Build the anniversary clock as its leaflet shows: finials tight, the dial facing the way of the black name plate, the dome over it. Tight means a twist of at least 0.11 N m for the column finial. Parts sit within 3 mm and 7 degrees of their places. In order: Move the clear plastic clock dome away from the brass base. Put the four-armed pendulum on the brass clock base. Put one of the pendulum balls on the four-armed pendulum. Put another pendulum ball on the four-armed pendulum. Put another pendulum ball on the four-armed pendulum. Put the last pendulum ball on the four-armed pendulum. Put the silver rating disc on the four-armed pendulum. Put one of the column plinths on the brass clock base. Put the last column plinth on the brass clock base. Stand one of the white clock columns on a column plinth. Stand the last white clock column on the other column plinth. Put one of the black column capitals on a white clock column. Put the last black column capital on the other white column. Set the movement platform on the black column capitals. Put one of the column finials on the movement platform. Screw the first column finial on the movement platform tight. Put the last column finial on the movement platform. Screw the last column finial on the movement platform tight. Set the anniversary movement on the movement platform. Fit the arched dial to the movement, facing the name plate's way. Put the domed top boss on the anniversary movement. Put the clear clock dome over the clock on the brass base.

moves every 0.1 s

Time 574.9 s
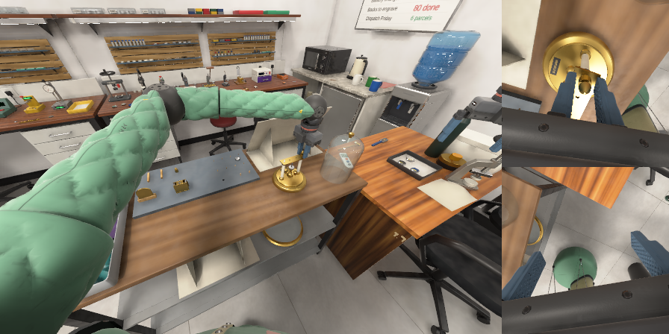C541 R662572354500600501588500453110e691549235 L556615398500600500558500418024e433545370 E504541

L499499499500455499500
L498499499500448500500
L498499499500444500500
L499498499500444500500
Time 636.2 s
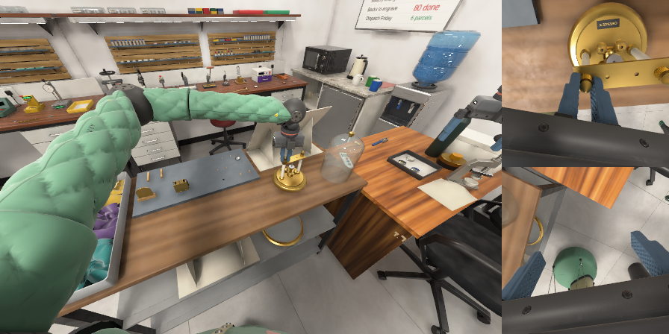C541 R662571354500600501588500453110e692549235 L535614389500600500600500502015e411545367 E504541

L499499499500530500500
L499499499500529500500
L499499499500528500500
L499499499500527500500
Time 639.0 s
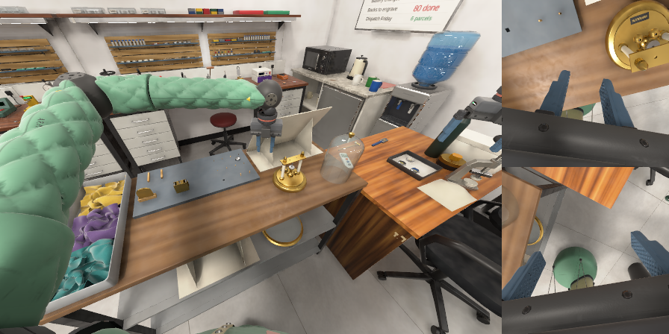C541 R662572354500600501588500453110e692549235 L511599386500600500600500491040e389536360 E504541

L470505495500482500500
L470505496500482500500
L470505496500481500500
L470505495500481500500
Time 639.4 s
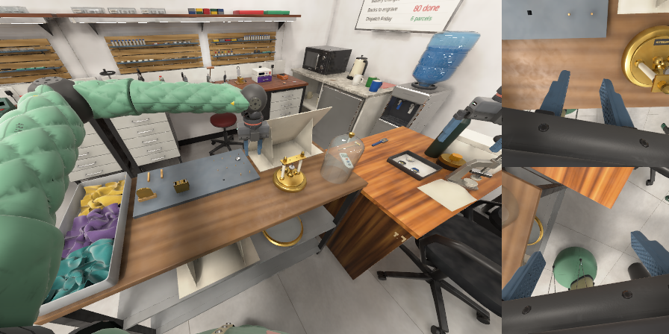C541 R662572354500600501588500453110e692549235 L499602385500600500598500518040e377538356 E504541

L470505495500481500500
L469506495500481500500e480502489
L470505496500481500500
L470505496500482500500
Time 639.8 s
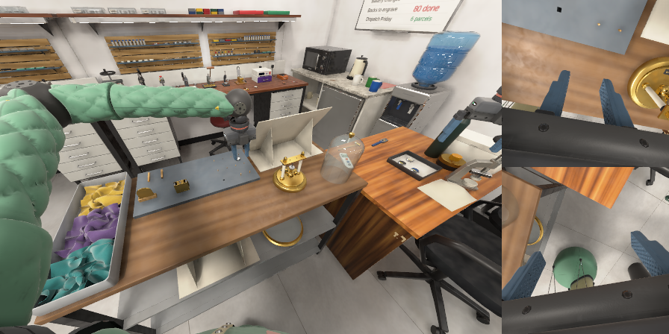C541 R663572354500600501588500453110e692549235 L487605384500600501590500544040e367538350 E504541

L469505496499481500500
L470505495499482500500
L470505495500482500500
L470506495500481500500
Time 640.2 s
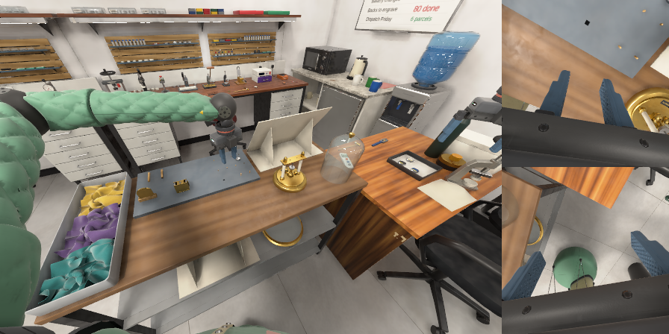C541 R663572354500600501588500453110e692549235 L475608382500600500575500567040e356541343 E504541

L469506496500481500500
L470505496500481500500e481504485
L470505496500481500500e481501484
L470505495500481500500
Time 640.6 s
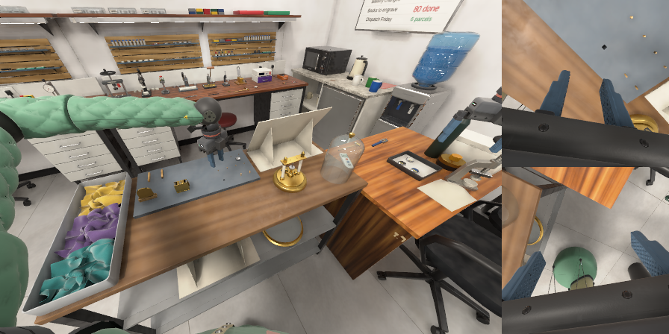C541 R663572354500600501588500453110e693549235 L463610381500600500553500585040e346542335 E504541

L470506495500482500500
L470505496500481500500
L469505496500481500500
L469505495500481500500
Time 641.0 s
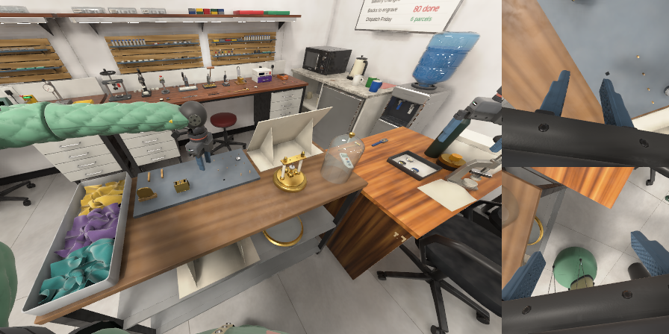C541 R663572354500600501588500453110e693549235 L450613380500600500528500596040e337544327 E504541

L469506495500481500500
L470506496500482500500e486503483
L470505496500482500500
L470505496500481500500
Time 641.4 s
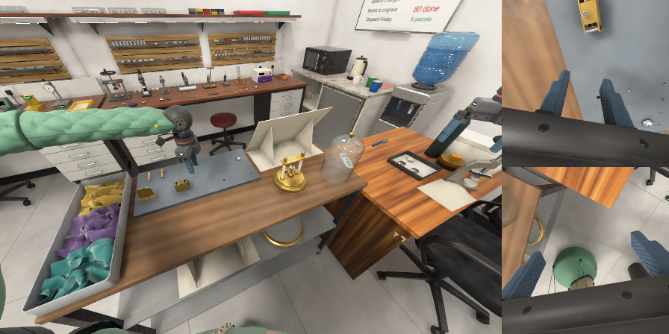C541 R663572355500600501588500453110e693549235 L438616378500600500502500600040e329545317 E504541

L470506495500481500500
L470507496500481501500
L471507496500481501500
L473509496500482500500
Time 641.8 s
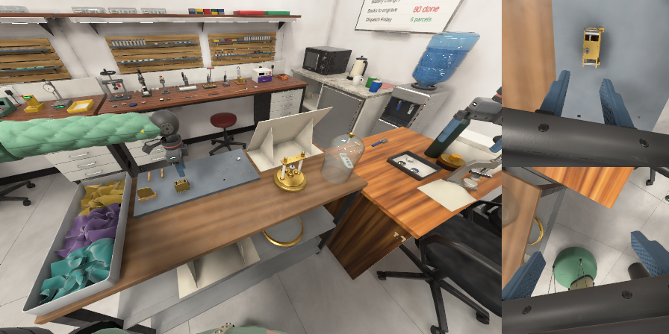C541 R663572355500600501588500453110e693549235 L426619377500600500474500596040e323548308 E504541

L477510496500484500500
L485512497500489500500e496501494
L493512498500494500500e499501500
Re499499508 L498508499
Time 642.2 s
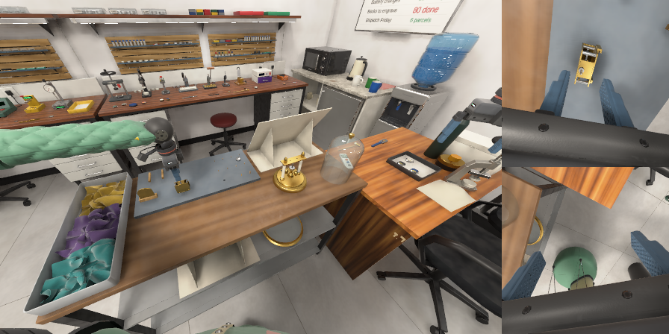C541 R663573355500600501588500453110e693549235 L421624377500600500461500592040e320550303 E504541

hold
hold
hold
L498507499
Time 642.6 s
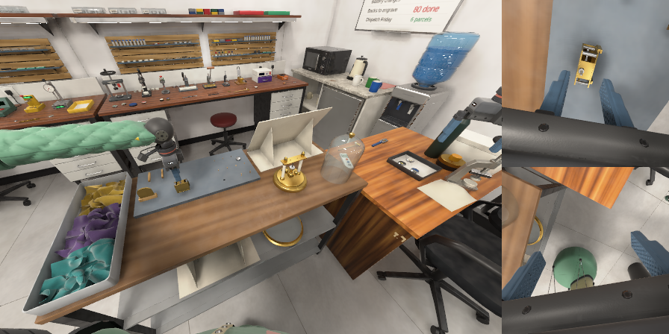C541 R663572355500600501588500453110e693549235 L421625377500600500461500592040e320551303 E504541

L498517500501501500500
L499524500e505505508
L499525499
L499520499
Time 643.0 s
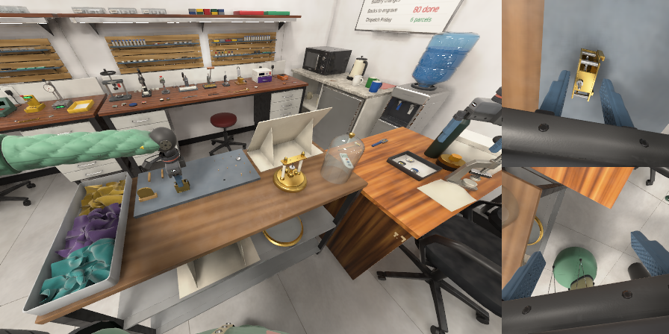C541 R663572355500600501588500453110e693549235 L421635377500600500461500592040e320553304 E504541

L499514499
L499506499
hold
L499499499
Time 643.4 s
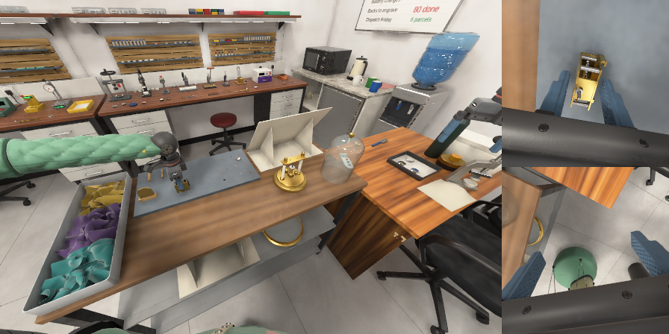C541 R663572355500600501588500453110e693549235 L421638377500600500461500592040e321554305 E504541

L499499499500500500475
hold
hold
hold
L499498500
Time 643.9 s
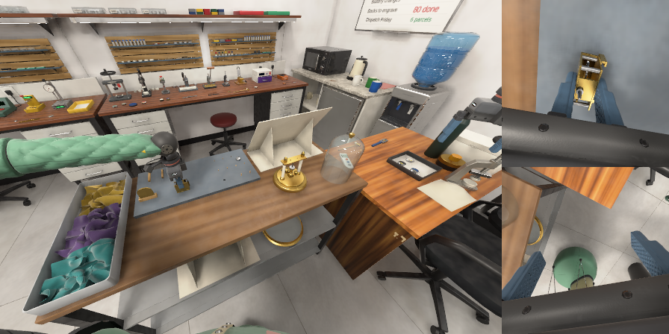C541 R663572355500600501588500453110e693549235 L421638377500600500461500592024e321554305 E504541

L499493500
L500487499
L500476499
L499469499
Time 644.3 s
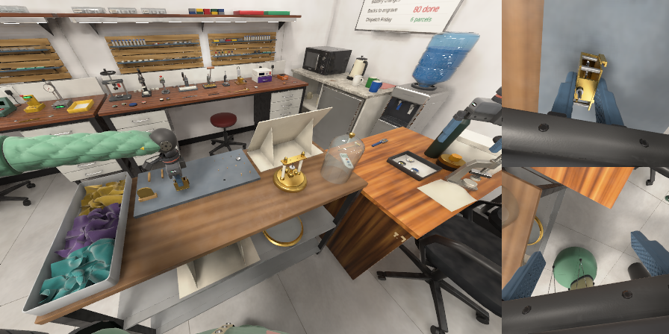C541 R663572355500600501588500453110e693549235 L421633377500600500461500592024e320553304 E504541

L498469499
L499473499e501491502
Re499500508 L499484499e502493504
hold
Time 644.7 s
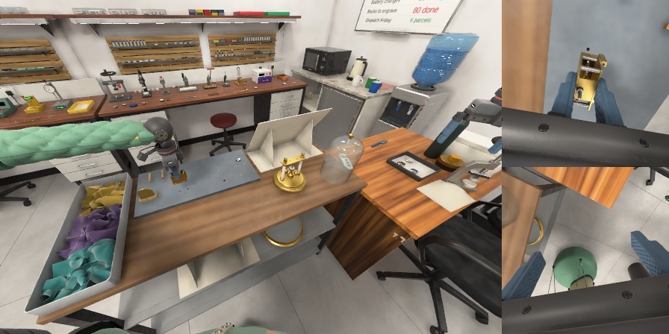C541 R663573355500600501588500453110e693549235 L421623377500600500461499592024e320550303 E504541

hold
hold
L508492500
L519485501
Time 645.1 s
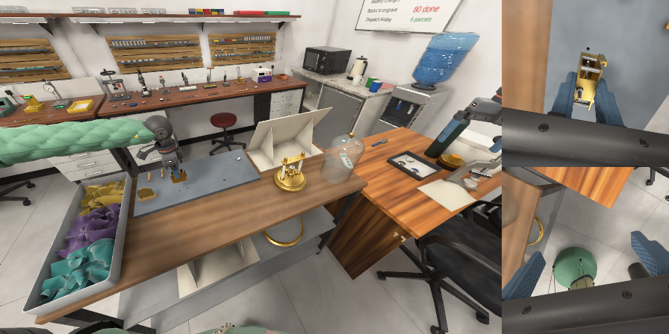C541 R663572355500600501588500453110e693549235 L422622377500600500461500592024e320549304 E504541

L533481504
L544482505
L551483506e533490545
L552484507e536488545
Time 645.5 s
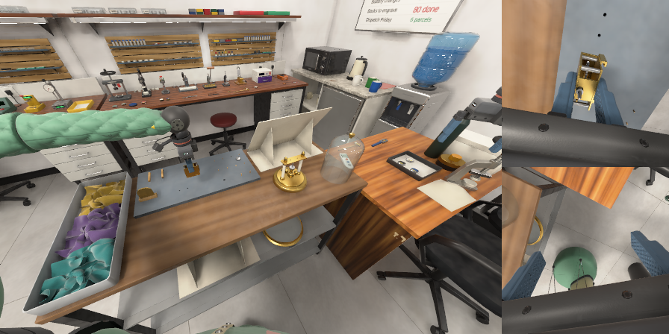C541 R663572355500600501588500453110e693549235 L439615379500600500461500592024e330546318 E504541

L553484507e539490545
L552484506500499499500e541493543
L552484505e542493541
L551485505e542494538
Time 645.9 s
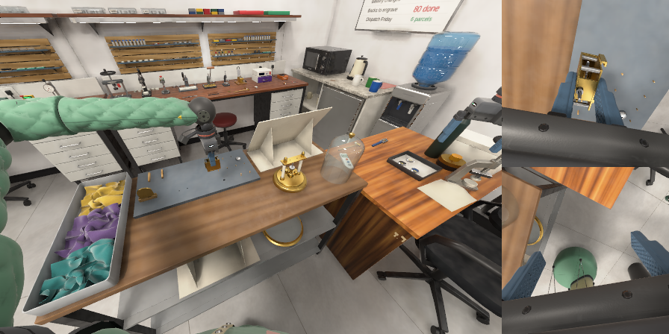C541 R663572354500600501588500453110e693549235 L462609382500600500460500592024e345542334 E504541

L551484506e546491537
L552484506
L552484506
L552484506
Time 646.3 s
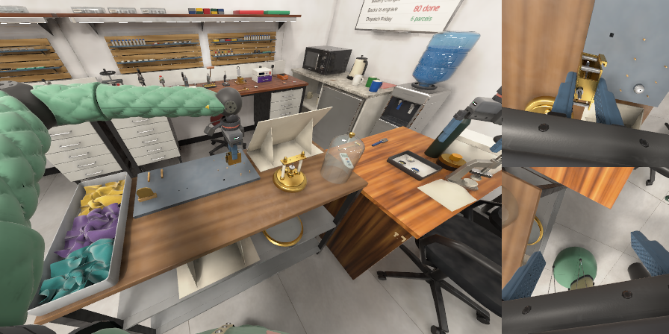C541 R663572354500600501588500453110e692549235 L484603384500600500460500592024e363537347 E504541

L552484506e551492529
L551484506
L551484506
L551485506
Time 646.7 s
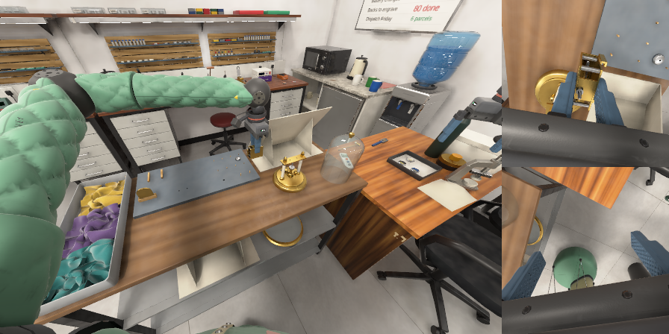C541 R663572354500600501588500453110e692549235 L506597387500600500460500592024e383534358 E504541

L551485506
L552486506e557494518
L552490506501499500500e559495516
L552496506e558500514
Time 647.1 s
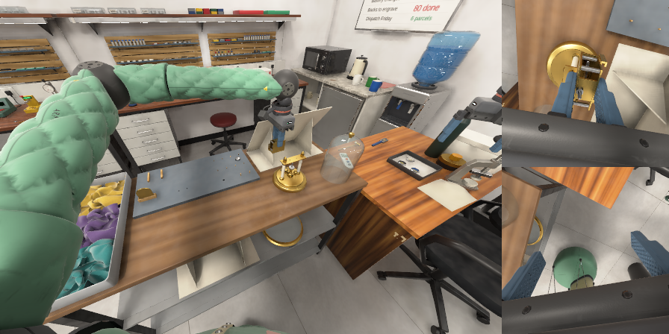C542 R662572354500600501588500453110e692549234 L528593390500600500460500592024e404531364 E504541

L546510505e552509512
L536521504
L520524502
L505520500
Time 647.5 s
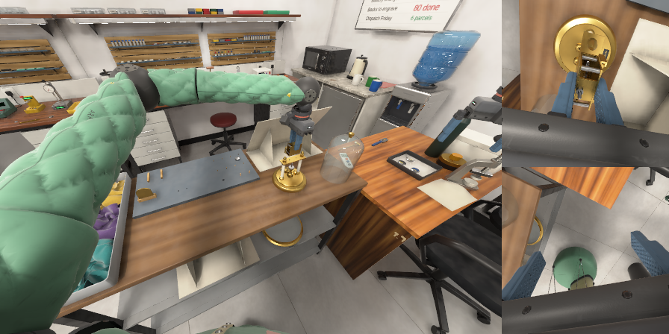C542 R662572354500600501588500453110e691549235 L543600392499600500460500592024e419534367 E504541

L498510499500500499500
hold
hold
hold
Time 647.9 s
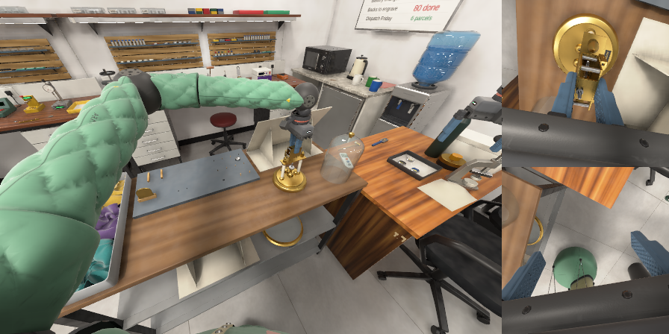C542 R662572354500600501588500453110e692549234 L544603392500600500460500592024e419536368 E504541

hold
L499499499
hold
hold
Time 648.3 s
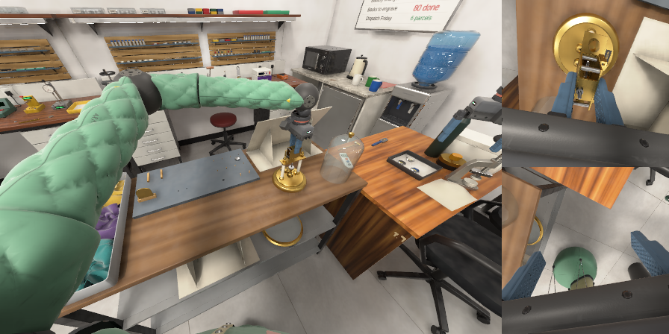C542 R662572354500600501588500453110e691549235 L544603392500600500460500592024e419536368 E504541

hold
hold
hold
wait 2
L501499501
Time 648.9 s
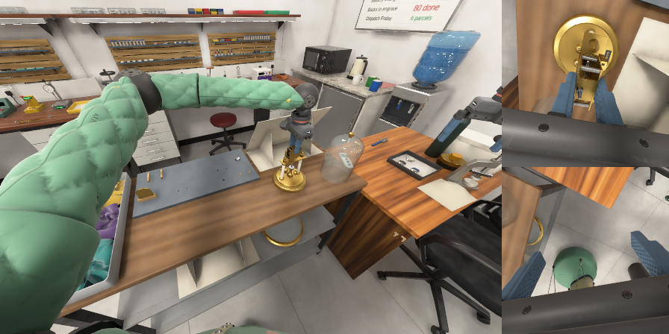C542 R662572354500600501588500453110e691549235 L544603392500600500460500592024e419536368 E504541

L504501502
L504503502
L502503501
L500502500
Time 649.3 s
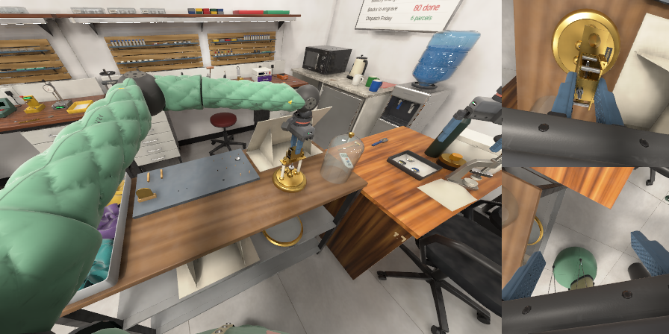C542 R662572354500600501588500453110e691549235 L545605393500600500460500592024e421537368 E504541

L499502499
L498503499
L498503499
L499503499
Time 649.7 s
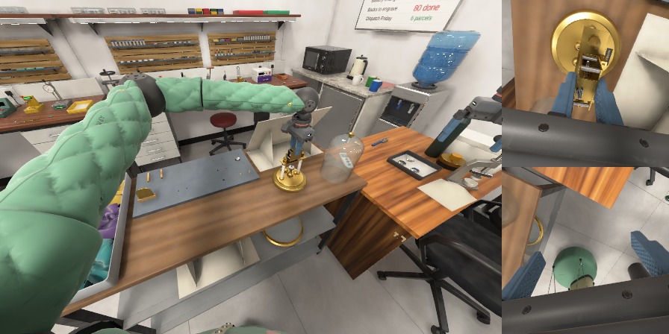C542 R662572354500600501588500453110e692549235 L545607393500600500460500592024e421538368 E504541

L499502498
hold
L499499499
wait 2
L499500499500500500514
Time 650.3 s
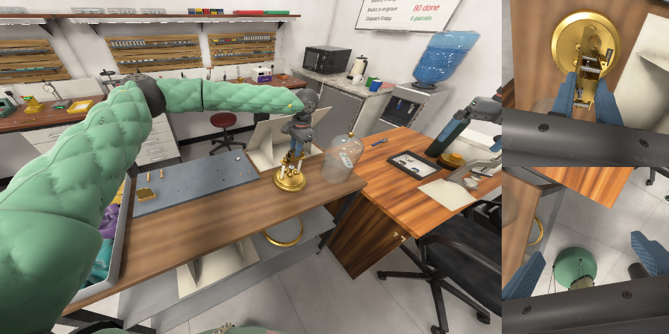C541 R662572354500600501588500453110e692549235 L545608393500600500460500592024e421539368 E504541

L499500499500500500510
hold
L499498499
L499493499
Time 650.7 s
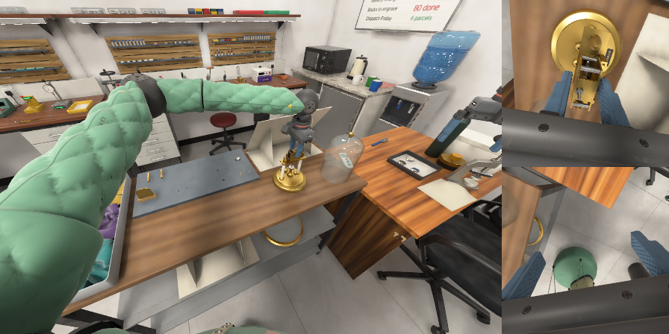C542 R662572354500600501588500453110e691549235 L546608393500600500460500592034e421539368 E504541

L499484498
L499474498
L498465499
L492459498
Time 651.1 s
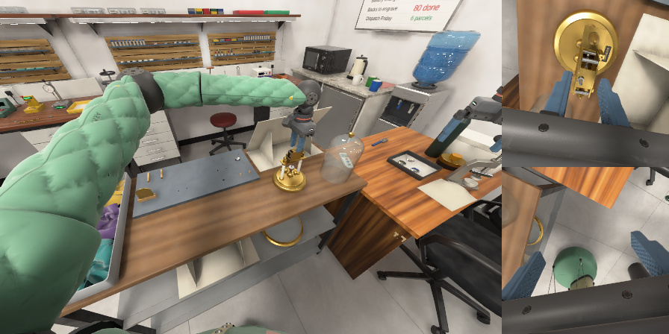C542 R662572354500600501588500453110e692549235 L545599393500600500460500592034e421534368 E504541

L481457496
L467466493500500500486
L454483491e463493492
L446497489
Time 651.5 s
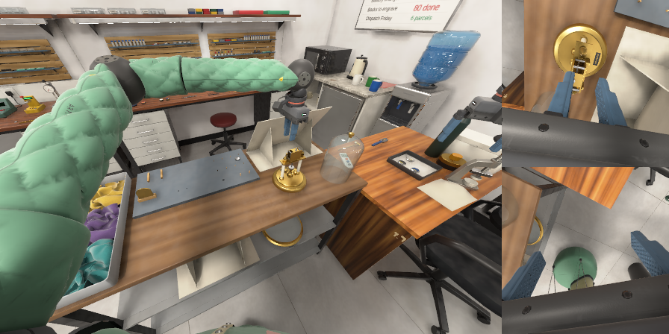C541 R662572354500600501588500453110e691549235 L533586391500600500460500592020e408528365 E504541

L445505489
L446509489
L447511489
L448511489
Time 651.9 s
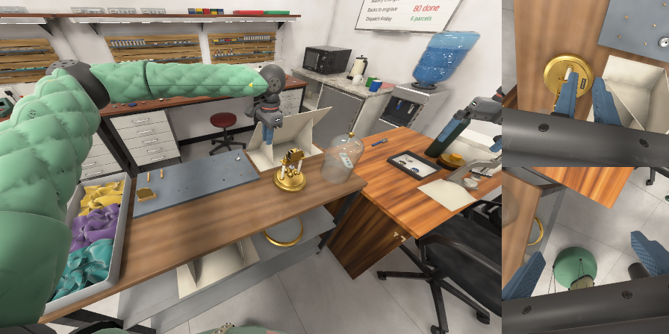C541 R662572354500600501588500453110e692549235 L512590387500600501460500592020e388530359 E504541

L446511489e456509482
L447511489e457508480
L447511489e457509478
L446512489
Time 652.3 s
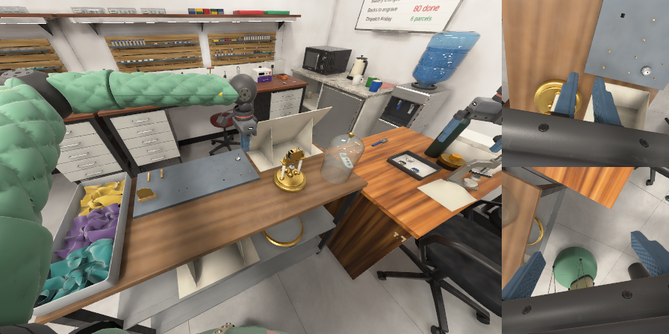C541 R663572354500600501588500453110e692549235 L490595383500600500460500592020e367533350 E504541

L447511489
L447511489
L448511489e462510471
L447511489e462508468
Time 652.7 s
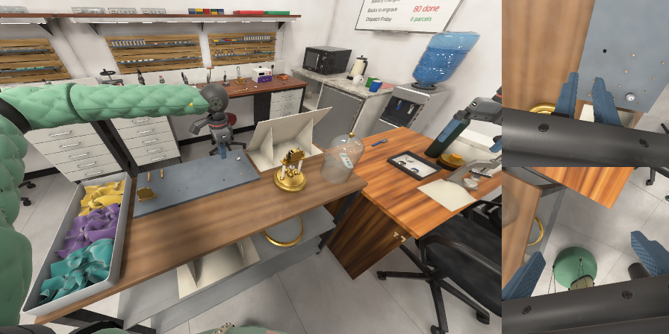C541 R663572354500600501588500453110e692549235 L471600380500600500460500592020e349538337 E504541

L446511489
L447510489
L446511489
L448512489
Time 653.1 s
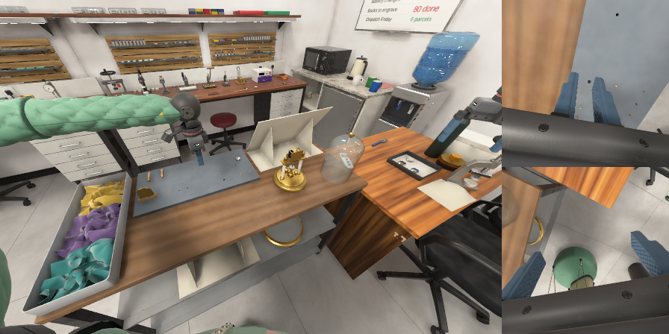C541 R663572354500600501588500453110e693549235 L449604376500600500460500592020e332542321 E504541

L446512489e470508460
L447511489
L448510490
L447512489
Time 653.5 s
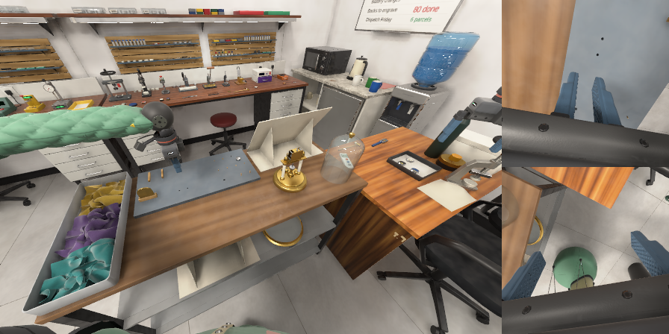C541 R663572355500600501588500453110e693549235 L428610372500600500460500592020e319546302 E504541

L447512489
L446512489
L447512489
L448513490e486505460
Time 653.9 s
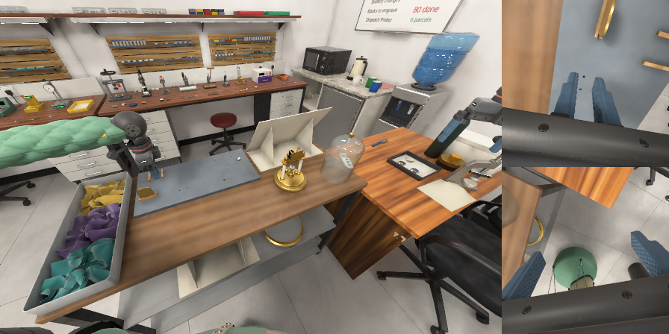C541 R663572355500600501588500453110e693549235 L403616367500600500460500592020e310551282 E504541

L451515490
L462516492
L479517495
L493512498
